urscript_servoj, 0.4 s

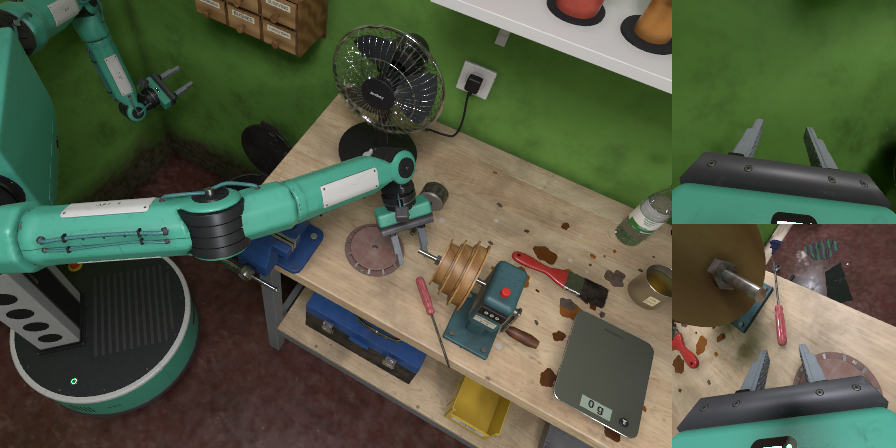R joints 99 15 -123 41 -97 82 -59, 845 -352 957, 17 -57 -80, -98 1 -21, 44. L joints 40 68 -120 86 -49 -96 140, 407 644 669, 86 50 9, 50 -78 -39, 60. Torso joints 584. Camera 492 -782 1859, 20 50 -84, 96 -26 7
servoj([1.7364, 0.2697, -2.1554, 0.7193, -1.6943, 1.4227, -1.0316]) # right
rq_move(153) # right
servoj([0.6958, 1.1857, -2.0996, 1.4986, -0.8517, -1.6684, 2.4450]) # left
rq_move(115) # left
set_torso([0.584])

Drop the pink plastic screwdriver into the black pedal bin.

servoj([1.6987, 0.2394, -2.1585, 0.6262, -1.6969, 1.4080, -1.0261]) # right
